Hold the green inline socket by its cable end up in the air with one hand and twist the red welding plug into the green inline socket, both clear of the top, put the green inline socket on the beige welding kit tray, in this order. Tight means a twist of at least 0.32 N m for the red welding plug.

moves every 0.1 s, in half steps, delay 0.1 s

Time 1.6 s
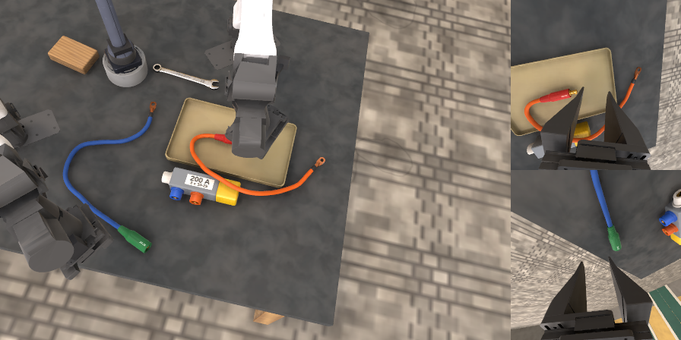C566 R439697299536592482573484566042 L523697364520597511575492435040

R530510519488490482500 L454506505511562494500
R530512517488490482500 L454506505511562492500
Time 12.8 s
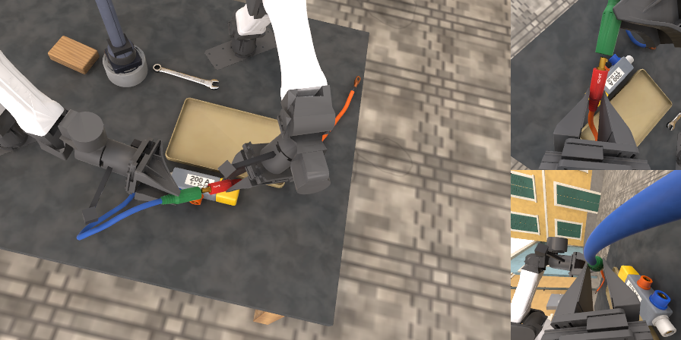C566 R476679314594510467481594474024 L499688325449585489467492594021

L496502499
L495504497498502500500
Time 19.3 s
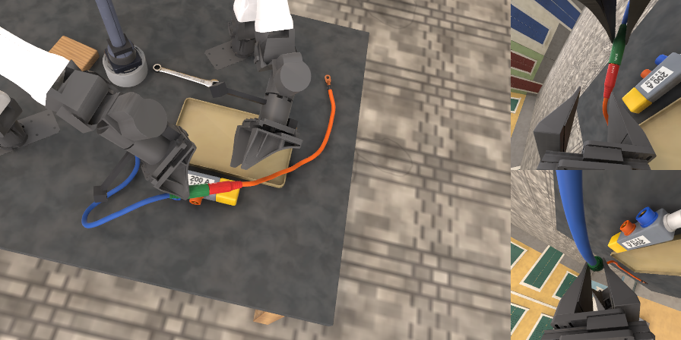C566 R481686320571567480473553580024 L507680331474538411468583545051

R563504563527482470500 L584480461502486498500
R565498571529478470500 L586482459500486498500
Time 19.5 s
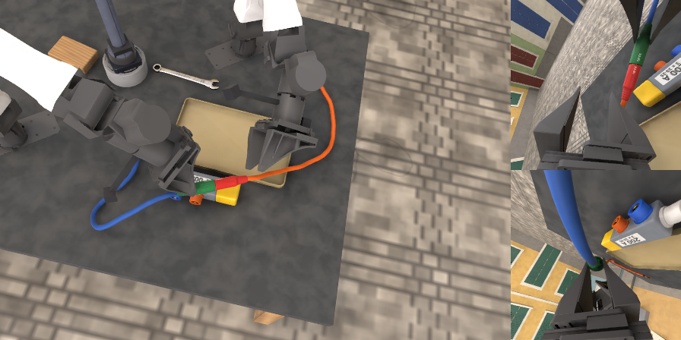C566 R485690325576564488473547584024 L514678328479539410467583544051

R562496576529476472500 L588484462500486498500
R560496578529476472500 L587484467500488500500
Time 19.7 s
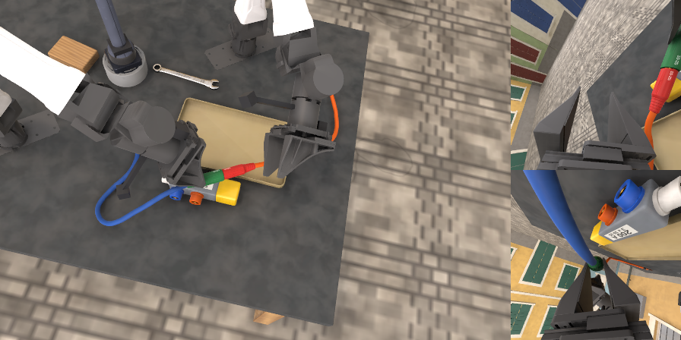C566 R489693331580560499471540587024 L523676324484539409465584542051

R558494576528486478500 L568488475500490500500
R555492573530500486500 L544492483
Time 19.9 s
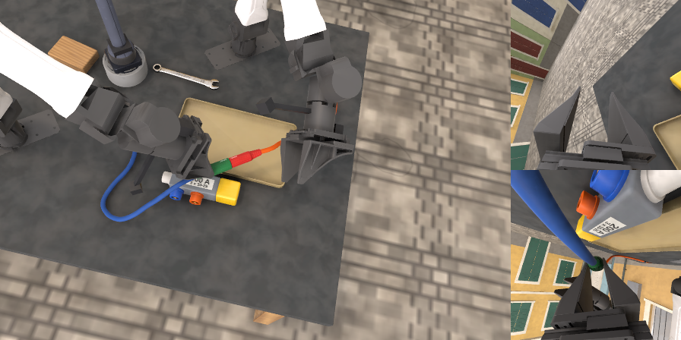C566 R493695338582556510468532589024 L531675320488539409464584541051

R548494570529510494500 L521498492
R545496563529516501500
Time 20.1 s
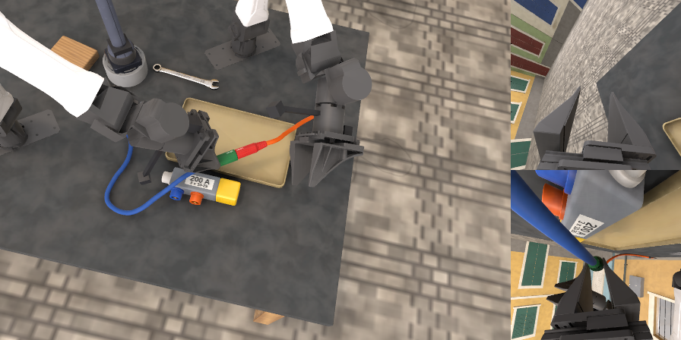C566 R496698345582556513471522593024 L535674319489539409463584540051

R544496559529518501500
R546494556529520501500
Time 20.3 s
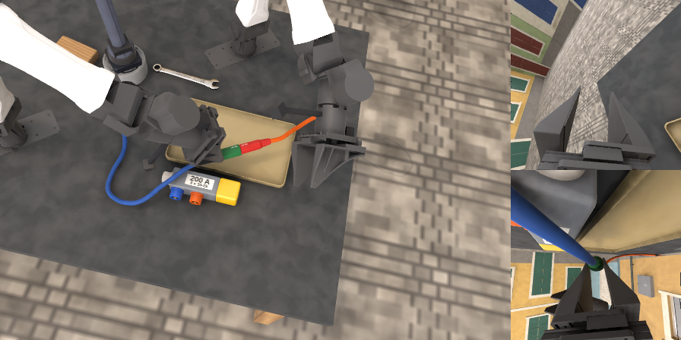C566 R498701350580559512477511597024 L535674319490539409463584540051

R545496554526518499500 L502500500500500500500
R545498552526516499500
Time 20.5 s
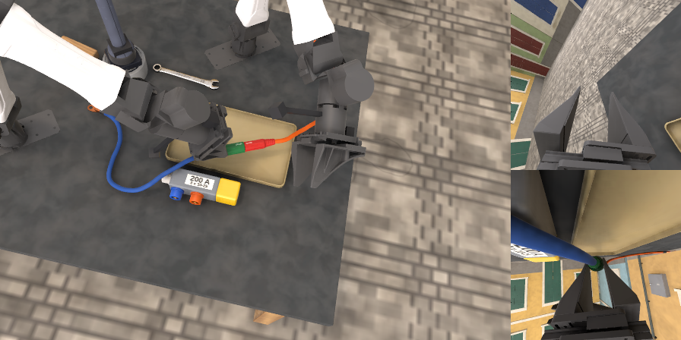C566 R500704355578562510485502599024 L535674319490539409463584540051

R542498549524514495500
R538496539519510492500
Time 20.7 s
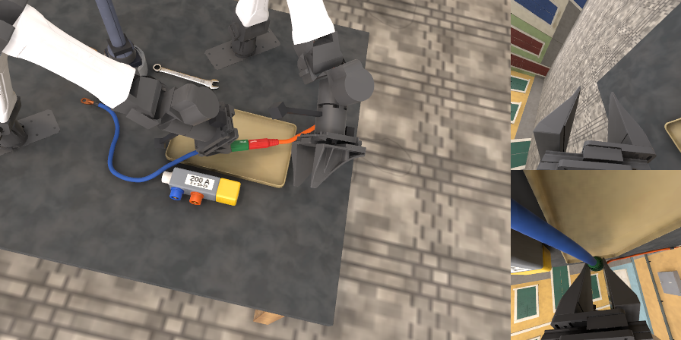C566 R503706359576564510493493600024 L535674319490539409463584540051

R530498527510504490500
R521502516506500489500
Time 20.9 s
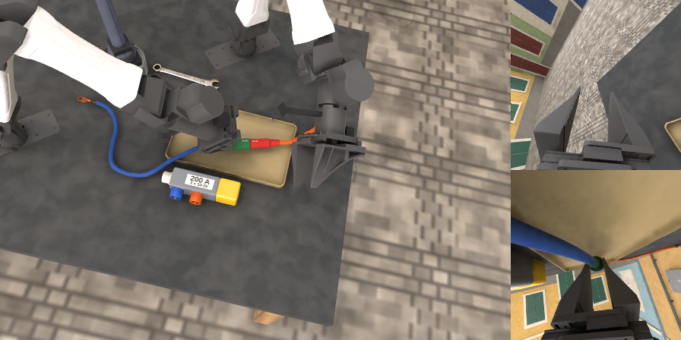C566 R504709361576565510497488599024 L535674319490539409463584540051

R514508511502498491500
R508516511503496495500
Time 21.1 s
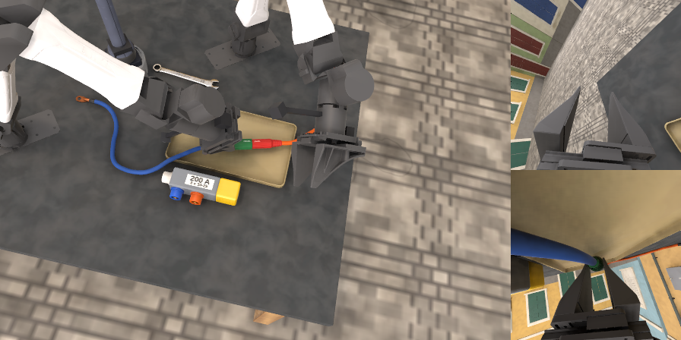C566 R505711361577563509498488599024 L535674319490539409463584540051

R504522511502496500500
R498526513
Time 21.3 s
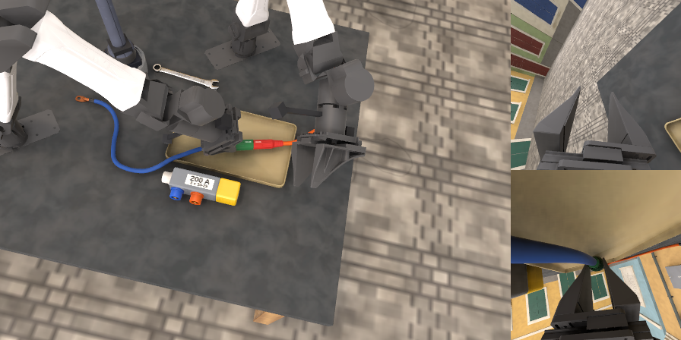C566 R506711361578562510497488599024 L535674319490539409463584540051

R494524511
R490524510
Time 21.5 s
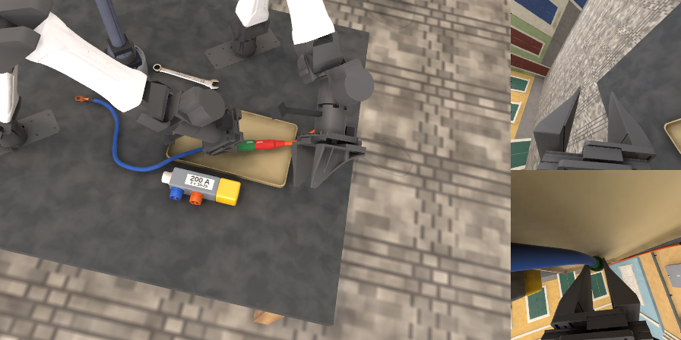C566 R506712362579561509497488599024 L535674319490539409463584540051

hold
hold
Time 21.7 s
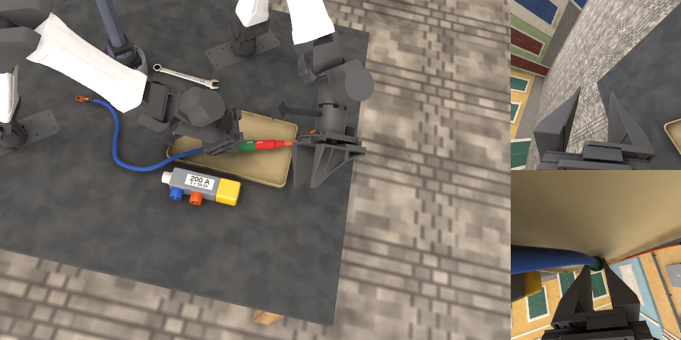C566 R506712362579561510497488599024 L535674319490539409463584540051

R492520510501498506523
R493518507
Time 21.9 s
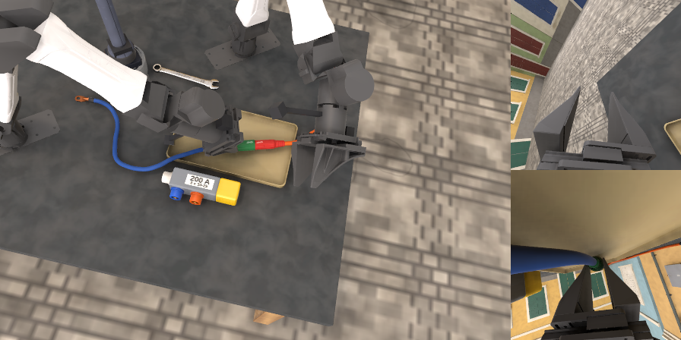C566 R506712362579561509497488599024 L535674319490539409463584540051

R495516507501498504500
R497508505500500502500
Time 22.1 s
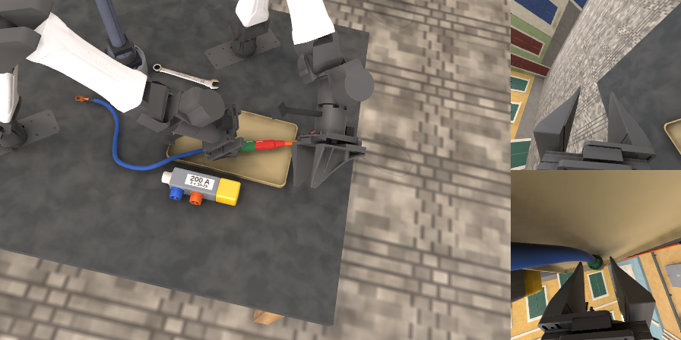C566 R506712362579561509497488599047 L535674319490539409463584540051

R499488504500500500500
R503464504
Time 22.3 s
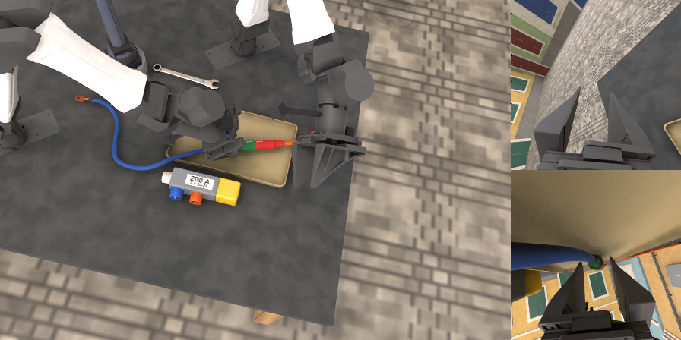C566 R506711361579561509498489599047 L535674319490539409463584540051

R505440503500500498500
R507422505
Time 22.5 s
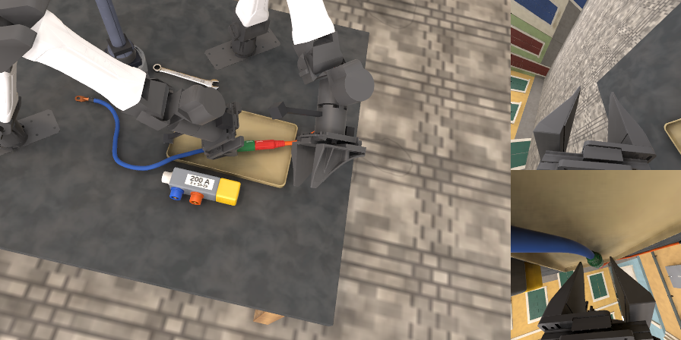C566 R506707361578562509498489599047 L535674319490539409463584540051

R505422503
R504430501
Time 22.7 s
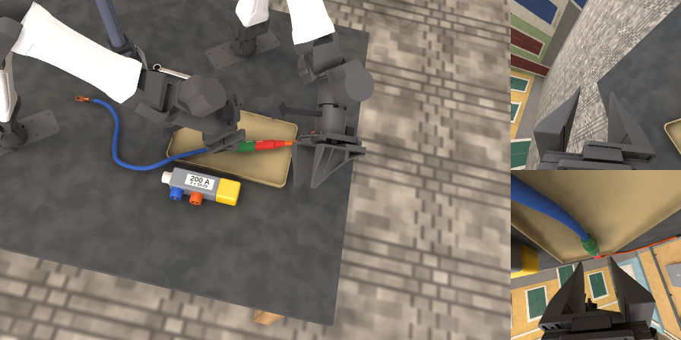C566 R507700361579561509498489599047 L535674319490539409463584540051

R500448502
R498464500
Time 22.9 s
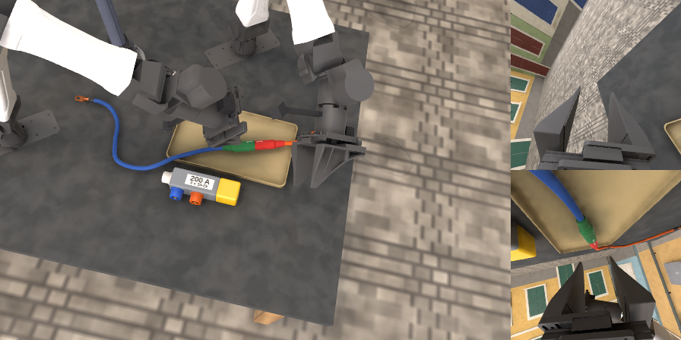C566 R507695361579560509497489599047 L535674319490539409463584540051

R499478504
hold
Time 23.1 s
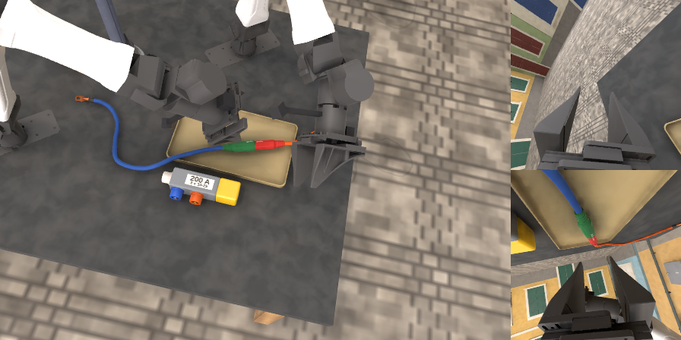C566 R507693361579561509497489599047 L535674319490539409463584540051

R500490500
hold
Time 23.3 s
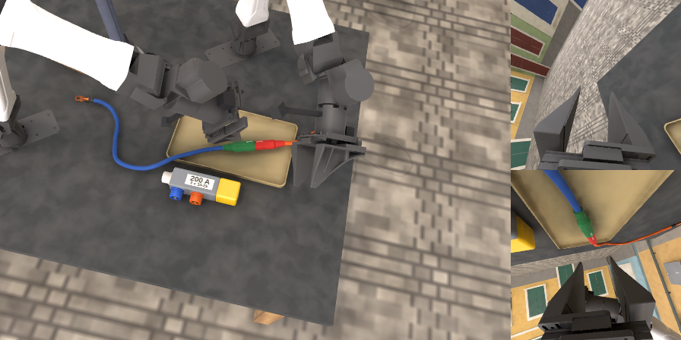C566 R507693361579561509498489599047 L535674319490539409463584540051

hold
hold
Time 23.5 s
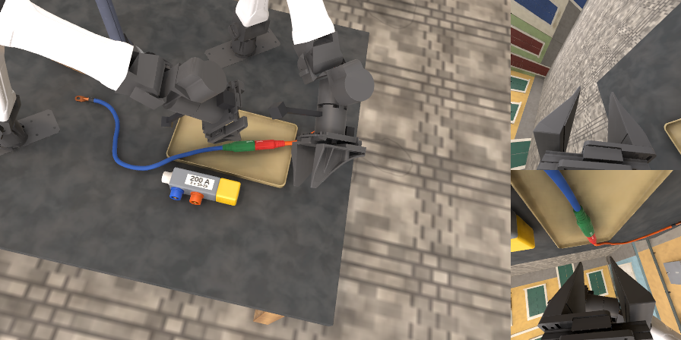C566 R507693362579560509497489599047 L535674319490539409463584540051

hold
hold
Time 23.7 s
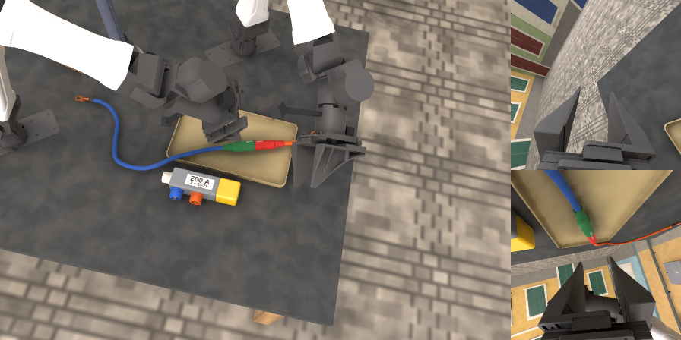C566 R507693362579560509497489599047 L535674319490539409463584540051

hold
hold
